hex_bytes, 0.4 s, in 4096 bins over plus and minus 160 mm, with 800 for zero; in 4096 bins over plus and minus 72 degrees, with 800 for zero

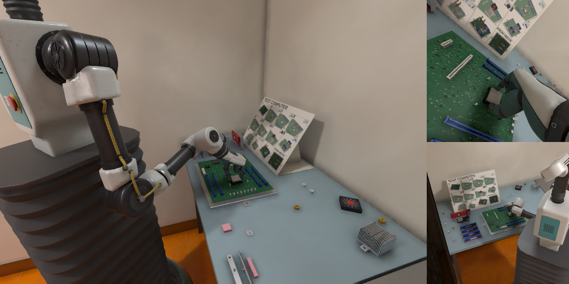R 66 462 679, 3 100 0, 97 -3 25, 20, tips 16 22 124, 16 70 125, 6 45 62, -10 43 56, -22 42 51. Base. Camera 510, -2 41 91, 100 6 0

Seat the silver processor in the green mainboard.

7FF7FC85E800800800F38800800800800800800800800800800800800800800800800800800
